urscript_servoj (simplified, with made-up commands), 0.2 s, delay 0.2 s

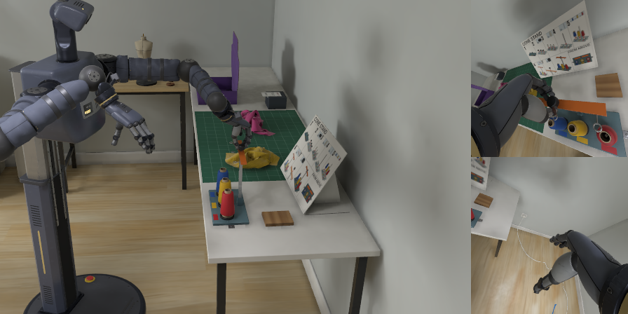R joints 88 78 -56 127 -98 91 -134, 439 -321 1248, 0 0 -100, 100 0 0, 96, tips 15 -12 123, 21 106 124, 4 106 125, -13 107 122, -28 104 102. L joints 87 28 -94 83 53 -98 108, 636 200 1055, 0 2 -100, -59 -81 -2, 19, tips 15 -31 124, 23 -66 125, 6 -65 125, -10 -42 56, -22 -42 51. Torso joints 794. Base. Camera 1103 -1666 1903, -23 88 -42, 96 26 2
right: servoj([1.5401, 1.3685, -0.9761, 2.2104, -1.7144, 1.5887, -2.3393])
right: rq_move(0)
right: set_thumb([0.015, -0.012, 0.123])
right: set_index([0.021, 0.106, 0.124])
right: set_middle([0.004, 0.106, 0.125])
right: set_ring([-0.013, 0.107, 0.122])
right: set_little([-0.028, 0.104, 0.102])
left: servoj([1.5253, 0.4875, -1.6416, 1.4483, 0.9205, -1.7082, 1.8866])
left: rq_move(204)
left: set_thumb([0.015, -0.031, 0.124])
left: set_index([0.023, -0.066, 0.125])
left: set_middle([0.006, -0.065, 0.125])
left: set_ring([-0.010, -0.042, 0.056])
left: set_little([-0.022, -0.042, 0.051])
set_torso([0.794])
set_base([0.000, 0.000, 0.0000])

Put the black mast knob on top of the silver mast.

right: servoj([1.5403, 1.3677, -0.9762, 2.2104, -1.7147, 1.5892, -2.3389])
left: servoj([1.5198, 0.4879, -1.6428, 1.4475, 0.9165, -1.7033, 1.8886])
left: rq_move(243)
left: set_thumb([0.018, -0.057, 0.114])
left: set_index([0.021, -0.052, 0.121])
left: set_middle([0.006, -0.051, 0.120])
left: set_ring([-0.011, -0.042, 0.057])
left: set_little([-0.021, -0.042, 0.051])
set_base([0.000, 0.000, -0.0001])
